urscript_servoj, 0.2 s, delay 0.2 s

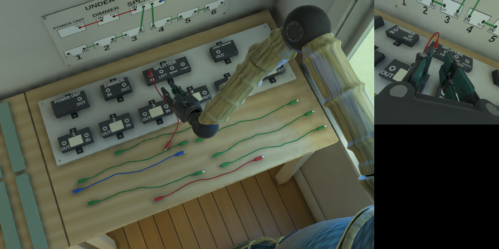R joints 103 8 30 105 12 64 147, 824 -20 116, 88 6 -46, 5 -100 -3, 24. Torso joints 778. Camera 224 287 1571, 30 -19 -94, -53 -85 0
servoj([1.8047, 0.1472, 0.5232, 1.8390, 0.2050, 1.1222, 2.5716])
rq_move(200)
set_torso([0.778])

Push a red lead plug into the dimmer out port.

servoj([1.8749, 0.1855, 0.6788, 1.8757, 0.9220, 0.9658, 2.2703])
